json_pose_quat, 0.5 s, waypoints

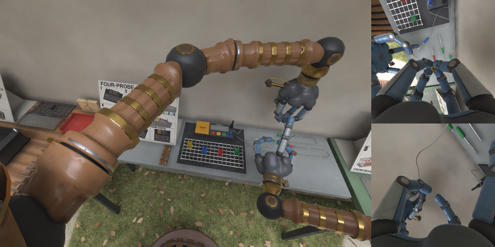R 577 -297 175, 98 -21 -1, 21 98 0, 17, tips 0 -18 163, 146 0 157, 0 18 163, -146 0 157. L 647 -312 245, 0 0 -100, 84 55 0, 6, tips 0 13 179, 13 0 180, 0 -13 179, -13 0 180. Base. Camera 112 9 770, 63 11 -77, 17 -99 0
{"right": {"position": [0.577, -0.297, 0.175], "rotation": [0.701, 0.074, 0.705, -0.076], "gripper": 0.017, "thumb": [0.000, -0.018, 0.163], "index": [0.146, 0.000, 0.157], "middle": [0.000, 0.018, 0.163], "ring": [-0.146, 0.000, 0.157]}, "left": {"position": [0.647, -0.312, 0.245], "rotation": [0.002, 0.477, 0.879, 0.001], "gripper": 0.006, "thumb": [0.000, 0.013, 0.179], "index": [0.013, 0.000, 0.180], "middle": [0.000, -0.013, 0.179], "ring": [-0.013, 0.000, 0.180]}, "base": [0.000, 0.000, 0.000]}

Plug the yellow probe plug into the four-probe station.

{"right": {"rotation": [0.701, 0.075, 0.705, -0.074], "ring": [-0.147, 0.000, 0.157]}, "left": {"position": [0.648, -0.313, 0.244], "rotation": [-0.002, 0.477, 0.879, -0.003], "gripper": 0.000, "thumb": [0.000, -0.005, 0.168], "index": [-0.015, 0.000, 0.161], "middle": [0.000, 0.015, 0.161], "ring": [0.015, 0.000, 0.161]}}
